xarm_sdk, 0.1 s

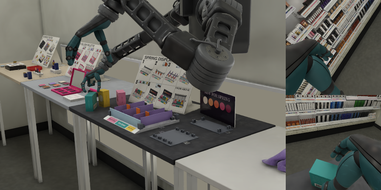R 518 -654 112, 8 42 -90, 97 -22 -1, 62, tips 15 8 125, 24 85 125, 7 85 126, -10 40 66. L 460 301 433, 0 0 -100, -100 0 0, 96, tips 15 12 123, 21 -106 124, 4 -106 125, -12 -107 122. Base. Camera 398 1477 617, -8 -97 -25, -100 9 -4
right.set_servo_cartesian([517.9, -653.8, 112.0, -179.1, -25.4, 76.7])
right.set_gripper_position(551)
right.move_thumb(15.2, 8.0, 124.7)
right.move_index(23.9, 85.3, 125.4)
right.move_middle(6.6, 85.3, 125.6)
right.move_ring(-9.8, 40.3, 65.7)
left.set_servo_cartesian([460.0, 300.9, 432.8, -180.0, 0.1, -90.0])
left.set_gripper_position(850)
left.move_thumb(15.1, 12.0, 123.1)
left.move_index(21.1, -105.7, 124.2)
left.move_middle(4.0, -106.2, 125.3)
left.move_ring(-12.5, -106.9, 121.5)
base.move(0.0, 0.0, 0.0)

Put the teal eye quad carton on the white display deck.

right.set_servo_cartesian([518.4, -654.7, 111.1, -179.2, -25.0, 76.8])
right.set_gripper_position(550)
right.move_thumb(15.3, 8.1, 124.7)
right.move_index(23.8, 85.5, 125.7)
right.move_middle(6.6, 84.7, 125.6)
right.move_ring(-9.9, 40.3, 65.8)
left.set_servo_cartesian([460.0, 300.8, 432.8, -180.0, 0.0, -90.0])
